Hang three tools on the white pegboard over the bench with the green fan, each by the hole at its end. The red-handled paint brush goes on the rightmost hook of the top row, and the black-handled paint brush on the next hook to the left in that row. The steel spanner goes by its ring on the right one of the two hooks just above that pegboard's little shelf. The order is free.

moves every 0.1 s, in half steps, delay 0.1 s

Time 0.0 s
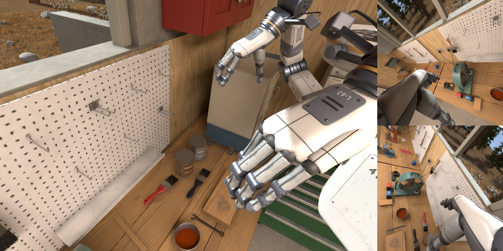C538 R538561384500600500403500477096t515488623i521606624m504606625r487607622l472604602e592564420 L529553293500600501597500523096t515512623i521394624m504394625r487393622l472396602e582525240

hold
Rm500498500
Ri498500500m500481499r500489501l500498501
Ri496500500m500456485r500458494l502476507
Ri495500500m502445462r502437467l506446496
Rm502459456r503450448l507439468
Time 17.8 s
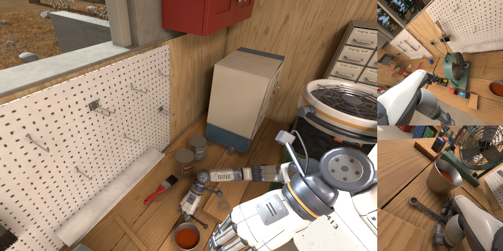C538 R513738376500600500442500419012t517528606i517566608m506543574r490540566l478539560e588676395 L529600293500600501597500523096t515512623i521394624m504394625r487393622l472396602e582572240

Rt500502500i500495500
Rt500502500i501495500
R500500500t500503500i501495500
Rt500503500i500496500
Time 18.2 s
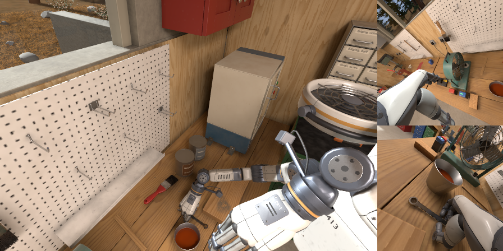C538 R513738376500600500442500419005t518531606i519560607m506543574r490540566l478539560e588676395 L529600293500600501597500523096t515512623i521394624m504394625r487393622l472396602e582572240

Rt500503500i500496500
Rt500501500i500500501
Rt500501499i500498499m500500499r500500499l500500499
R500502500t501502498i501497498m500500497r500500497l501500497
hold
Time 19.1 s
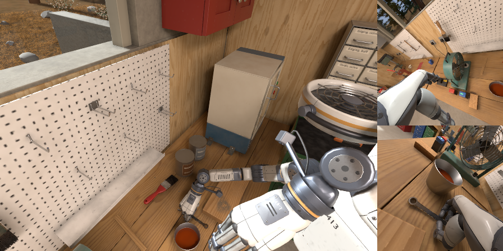C538 R513738376500600500442500419002t518534606i519557608m506543568r491540560l479540555e588676395 L529600293500600501597500523096t515512623i521394624m504394625r487393622l472396602e582572240

hold
Rm500500497r499501498l500501498
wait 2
R500500500m500501499r500502499
R500496500
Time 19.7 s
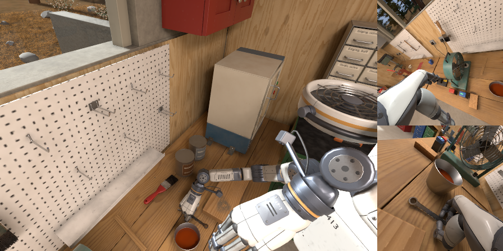C538 R513738376500600500442500419002t518534606i518557608m506544565r490541558l478541553e588676395 L529600293500600501597500523096t515512623i521394624m504394625r487393622l472396602e582572240

R500490500
R500482500
R500472500
R500464500
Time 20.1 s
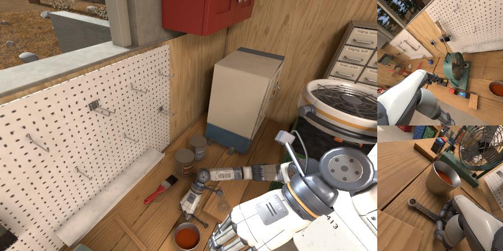C538 R513735376500600500442500419002t518534606i518557608m506544565r490543558l478540553e589675397 L529600293500600501597500523096t515512623i521394624m504394625r487393622l472396602e582572240

R502452501499504502500
R503442502498510503500i501495497m500500499r500500499l500501499
R509438502495518506500
R512438502494524508500
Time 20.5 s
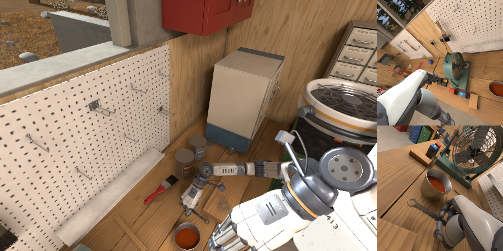C538 R514723376497600499436497423002t518534606i518557608m506544564r490542557l478541552e594672400 L529600293500600501597500523096t515512623i521394624m504394625r487393622l472396602e582572240

R514440501494530511500
R516444503493534512500
R513446503493534512500
R511446506491534511500
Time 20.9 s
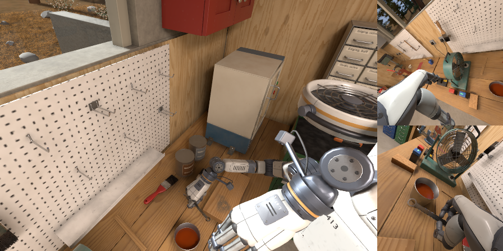C538 R517709376486599495419486443002t518534606i519557607m506544564r490542557l478541552e605672400 L529600293500600501597500523096t515512623i521394624m504394625r487393622l472396602e582572240

R508448506491536511500e541516471
R507448508493536512500
R504448508493534512500
R502450510493534512500
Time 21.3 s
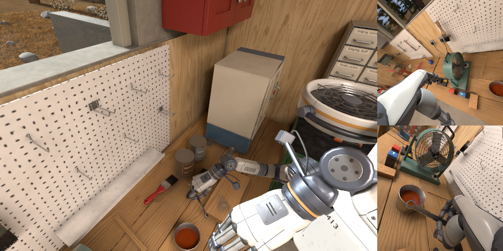C538 R517698378477597494410476464002t518533607i519556606m506544564r490542557l478541552e613675394 L529600293500600501597500523096t515512623i521394624m504394625r487393622l472396602e582572240

R500452510491534511500t500503498i500497500
R497450510492534514500
R494450511492536514500
R493452512493534512500
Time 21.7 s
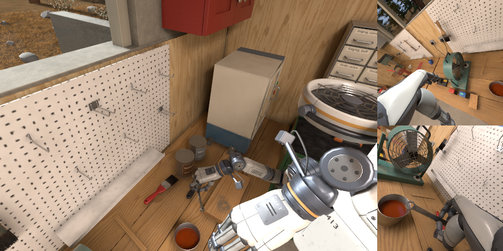C538 R516687380466594495407465491002t517533607i519556607m506544564r490542557l478541552e615680387 L529600293500600501597500524096t515512623i521394624m504394625r487393622l472396602e582572240

R490454515493534512500
R488454516491534511500
R485454516491534511500
R483456517493534512500e456524465
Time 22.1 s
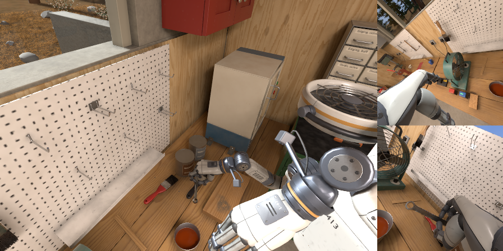C538 R513676384456590500412457520002t517533607i519556608m506544564r490542557l478541552e610684380 L529600293500600501597500524096t515512623i521394624m504394625r487393622l472396602e582572240

R482456519493536512500
R479456519493536512500
R477458520493534512500
R474458523493534512500
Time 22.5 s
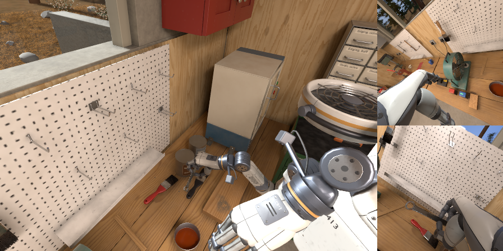C538 R509667389449586507423451542002t517533607i519556608m506544564r490542557l478541552e598688374 L529600293500600501597500524096t515512623i521394624m504394625r487393622l472396602e582572240

R473458524493534512500
R470460525493536512500
R469460526493536512500
R465460528493534512500
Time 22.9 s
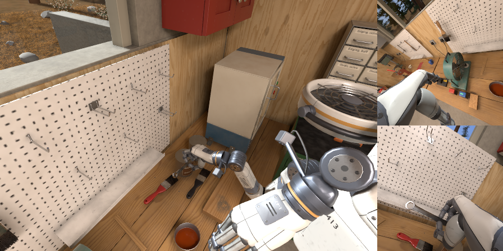C538 R502659394444581516442448562002t517533607i519556608m506544564r490542557l478541552e583687369 L529600293500600501597500524096t515512623i521394624m504394625r487393622l472396602e582572240

R463460530493534512500t501504497
R461462530493536512500
R457462532493536512500
R457464532493534512500
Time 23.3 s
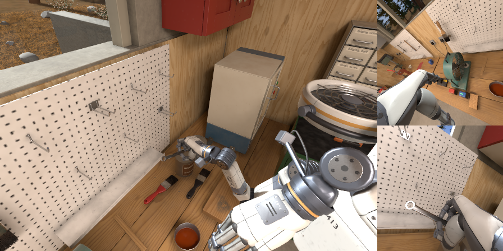C538 R494650401442578526465448578002t517533607i519556608m506544564r490542557l478541552e567683365 L529600293500600501597500523096t515512623i521394624m504394625r487393622l472396602e582572240

R455468533494530511500
R455478533495524509500
R454488532498516506500
R453498529499508504500
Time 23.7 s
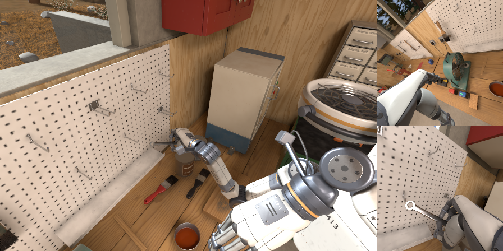C538 R482645410443575534484449585002t517533607i519556608m506544564r490542557l478541552e556676364 L529600293500600501597500523096t515512623i521394624m504394625r487393622l472396602e582572240

R458504527
R464506522
R475504516
R484502510
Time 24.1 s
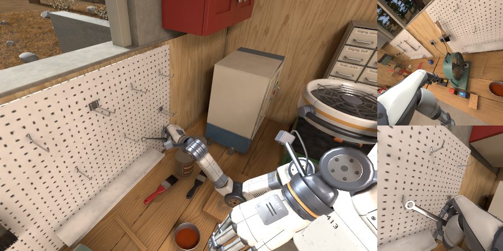C538 R476646414443575534485450585002t517533607i519556608m506544564r490542557l478541552e553673366 L529600293500600501597500523096t515512623i521394624m504394625r487393622l472396602e582572240

hold
hold
hold
R497502500499500504500
R492506501497498510500
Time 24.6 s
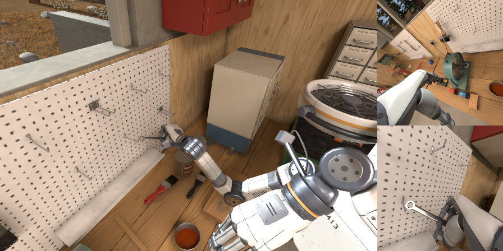C538 R475646415442574534485449585002t517533607i519556608m506544564r490542557l478541552e553672366 L529600293500600501597500524096t515512623i521394624m504394625r487393622l472396602e582572240

R486510504495494516500
R483512505494492521500e519514508
R483514505495494519500
R488512506496496515500
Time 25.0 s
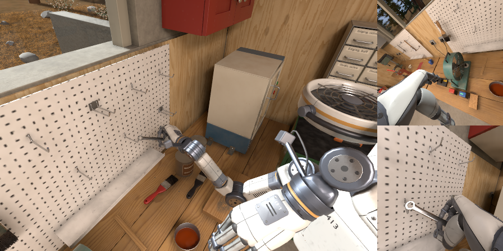C538 R471648415431567528488451586002t517533607i519556608m506544564r490542557l478541552e556675366 L529599293500600501597500523096t515512623i521394624m504394625r487393622l472396602e582572240

R492512504498496509500
R493510502
R495512503
R496512502i500498499
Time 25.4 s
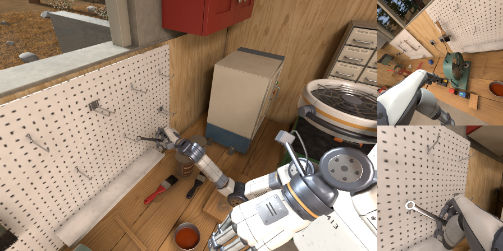C538 R469650416428564526488451586002t517533607i519556608m506544564r490542557l478541552e557676367 L529600293500600501597500523096t515512623i521394624m504394625r487393622l472396602e582572240

R496512502
R495510503
R496512505
R498512503
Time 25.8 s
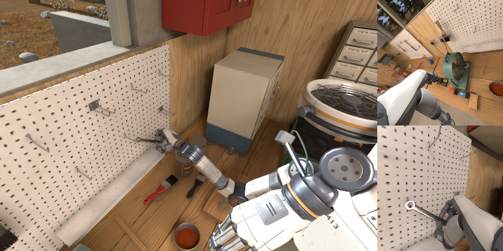C538 R468653416428564526488451586002t517534607i519556608m506544564r490542557l478541552e558676367 L529600293500600501597500523096t515512623i521394624m504394625r487393622l472396602e582572240

R497508500
R497506500
hold
hold
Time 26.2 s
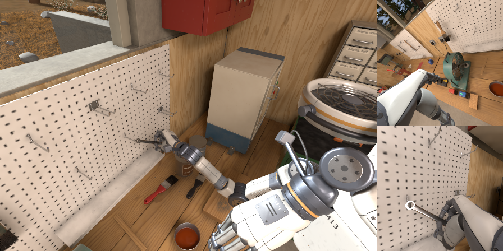C538 R467655417428564527488451586002t517534607i519556608m506544564r490542557l478541552e558677366 L529600293500600501597500524096t515512623i521394624m504394625r487393622l472396602e582572240

hold
R501504496497506500500
R501508493495512503500
R500514487488516508500
